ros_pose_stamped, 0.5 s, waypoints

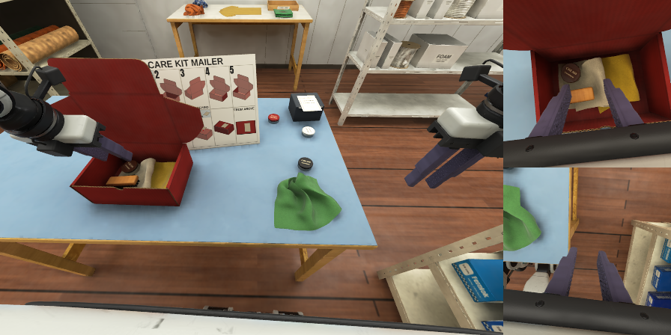R 402 -362 161, 0 0 -100, -5 -100 0, 35. L 461 384 137, 41 1 -91, 3 -100 0, 55. Base. Head 3 50. Camera 146 4 492, 64 3 -77, 5 -100 0
right_pose: {position: {x: 0.4019, y: -0.3620, z: 0.1610}, orientation: {x: -1.000, y: 0.026, z: -0.001, w: 0.000}}
right_gripper: {position: 0.0345}
left_pose: {position: {x: 0.4606, y: 0.3836, z: 0.1368}, orientation: {x: -0.978, y: -0.016, z: -0.209, w: 0.002}}
left_gripper: {position: 0.0552}
base: {forward: 0.0000, left: 0.0000, turn_left: 0.000}
head: {pan: 0.052, tilt: 0.881}

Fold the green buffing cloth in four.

right_pose: {position: {x: 0.4020, y: -0.3619, z: 0.1610}, orientation: {x: -1.000, y: 0.026, z: -0.001, w: 0.000}}
left_pose: {position: {x: 0.4149, y: 0.2328, z: 0.1424}, orientation: {x: -0.996, y: -0.008, z: -0.084, w: 0.002}}
left_gripper: {position: 0.0522}
head: {pan: 0.054, tilt: 0.881}
